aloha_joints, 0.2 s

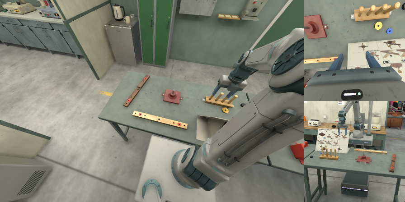R joints 21 12 4 111 -1 57 -16, 468 -129 256, 0 0 -100, -1 -100 0, 70. Torso joints 587. Base. Camera -7 169 728, 55 15 -82, 27 -96 0
[0.364, 0.210, 0.064, 1.944, -0.013, 0.993, -0.284, 0.64, 0.587, 0.000, 0.000, 0.000]

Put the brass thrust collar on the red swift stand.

[0.404, 0.327, 0.041, 1.910, -0.017, 0.907, -0.346, 0.64, 0.587, 0.000, 0.000, 0.000]
